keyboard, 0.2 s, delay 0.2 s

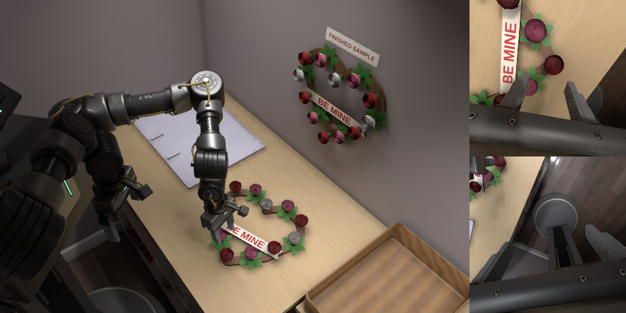R -272 771 546, 0 100 0, -22 0 -98, 110. L -52 1047 674, 12 99 -9, -61 0 -79, 54. Base. Camera 1190, -1 72 69, 100 2 0

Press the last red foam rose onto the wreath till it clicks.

L> a6 r4 w39 i2 e8 j2 z56
